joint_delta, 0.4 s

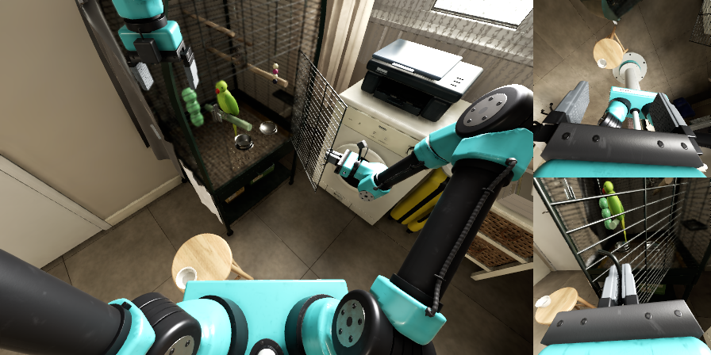R joints 25 44 127 -80 -72 -4, 595 -255 887, 58 82 0, 82 -58 1, 5. L joints -25 9 98 -18 83 29, 486 212 1256, 0 0 -100, 0 -100 0, 94. Camera 43 -1 1492, 59 0 -81, -1 -100 0

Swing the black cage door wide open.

R532504451440499560495 L500500500500500500500
